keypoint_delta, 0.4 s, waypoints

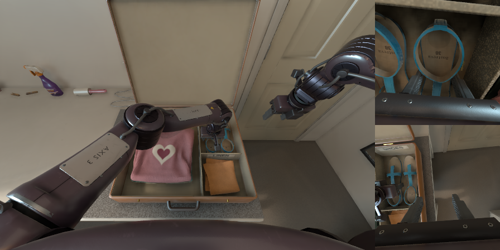R 339 414 365, 0 95 31, 100 0 0, 60. L 119 655 416, 0 97 24, -100 0 0, 58. Base. Head 0 52. Camera 688, 0 79 62, 100 0 0

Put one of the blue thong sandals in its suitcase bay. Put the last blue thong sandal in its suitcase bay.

R500499500500501499500501499 L500500500489499499511499501 B500499500 E500500
